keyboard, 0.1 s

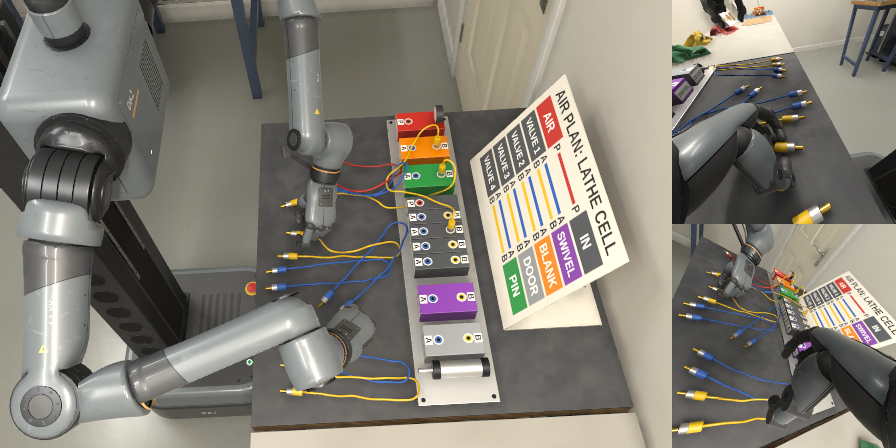R -30 1001 388, -1 100 0, 54 0 84, 39, tips 17 9 116, 27 84 117, 6 44 75, -13 40 67. L -133 1132 703, -46 89 -2, -23 -9 97, 12, tips 17 -26 108, 26 -66 108, 6 -44 75, -13 -41 66. Base. Camera 1137, -4 84 54, 100 5 0

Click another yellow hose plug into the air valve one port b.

-
